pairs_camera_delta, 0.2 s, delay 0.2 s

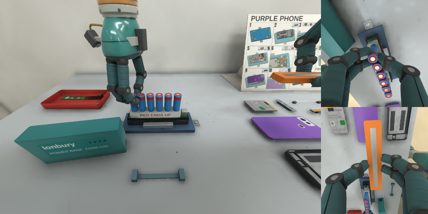R 263 -56 180, -1 79 61, 2 61 -79, 18, tips 0 -17 145, 12 18 146, -12 18 146. L -64 -27 260, 0 80 60, 37 -56 74, 8, tips 0 13 145, 12 -14 146, -12 -10 146. Base. Head 0 38. Camera 237, 0 -79 -62

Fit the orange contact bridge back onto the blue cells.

R: position x=+0 y=+0 z=+0 grip=-15 thumb thumb_x=+0 thumb_y=+32 thumb_z=-18 index index_x=+0 index_y=-22 index_z=-9 middle middle_x=+0 middle_y=-24 middle_z=-10 | L: position x=+0 y=+0 z=+0 rotation rx=-0.1 ry=+0.1 rz=-0.1 grip=+4 thumb thumb_x=+0 thumb_y=+2 thumb_z=+0 index index_x=+0 index_y=-2 index_z=+0 middle middle_x=+0 middle_y=-3 middle_z=+0 | base forward=+0 left=+0 turn_left=+0.0
